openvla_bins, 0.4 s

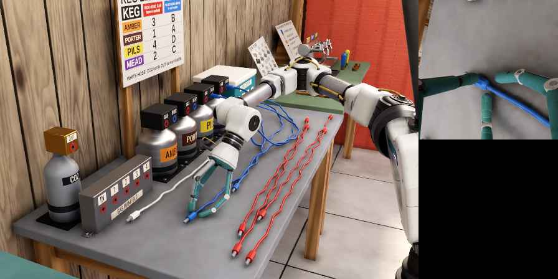R -38 195 1194, -48 86 -16, 52 43 74, 27, tips 0 -22 199, 18 8 199, -17 7 199. Base. Camera 643, 0 -93 -37

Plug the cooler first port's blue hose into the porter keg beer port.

128 128 128 128 128 128 21 128 128 128 112 118 119 146 118 118 128 128 128
